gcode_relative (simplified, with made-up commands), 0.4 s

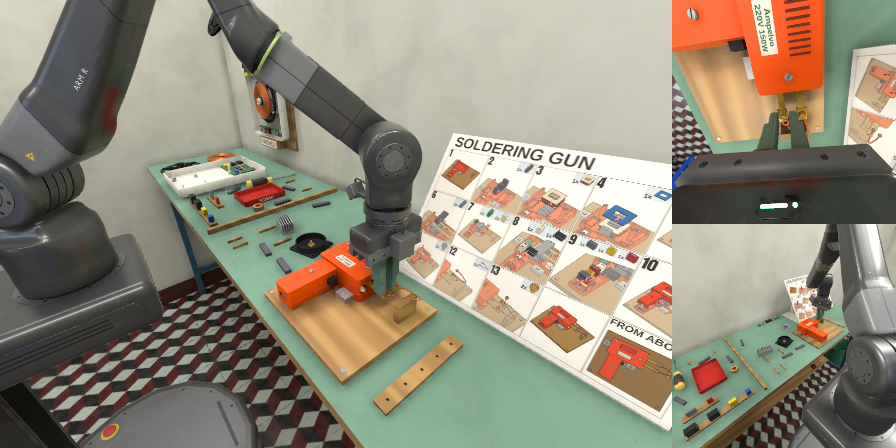R 481 -382 66, 0 0 -100, 100 -5 0, 14. Base. Camera 179 -667 402, 52 72 -47, 79 -61 -5

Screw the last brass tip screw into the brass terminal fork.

G91 G1 X0.0 Y0.3 Z-0.2 A0.1 B-0.1 C-13.3 S0.0
